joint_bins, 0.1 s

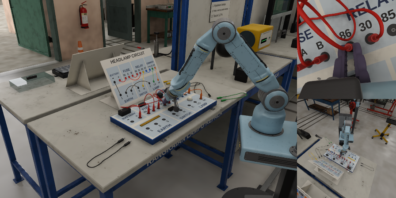R joints -9 36 -6 118 -104 25 131, 596 -41 25, 48 -39 -79, -64 -77 -1, 10. Torso joints 515. Base. Camera 335 1231 666, 24 -87 -43, -96 -27 0

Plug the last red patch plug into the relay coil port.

128 128 128 128 128 128 128 0 128 128 128 128
